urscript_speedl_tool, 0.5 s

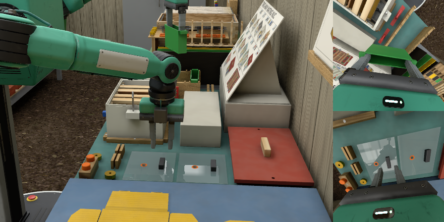R -12 492 1026, -1 100 1, 100 1 -9, 34. L 32 285 1542, 0 100 0, -36 0 93, 102. Base. Camera 1344, 0 36 93, 100 0 0

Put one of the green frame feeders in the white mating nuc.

speedl(in_tool([-0.001, 0.000, 0.001, 0.00, 0.00, 0.00]), a=5) # right
rq_move(177) # right
speedl(in_tool([0.184, -0.195, 0.034, -0.01, 0.00, -1.04]), a=5) # left
rq_move(11) # left
set_base([0.000, 0.000, 0.000])
